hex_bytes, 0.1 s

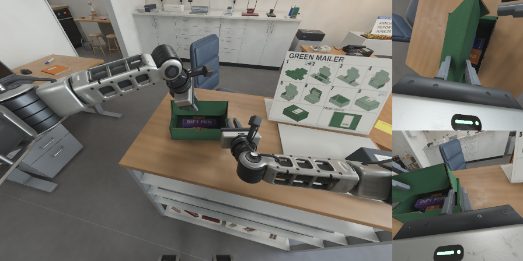R 131 349 371, -1 20 98, 100 0 1, 14. L -6 312 429, 30 86 41, 0 43 -90, 33. Base. Head 0 47. Camera 1327, 0 73 68, 100 0 0

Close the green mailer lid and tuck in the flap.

82F9257BD7F480F7BBDF47EE87C84091B803862B62800800800800800
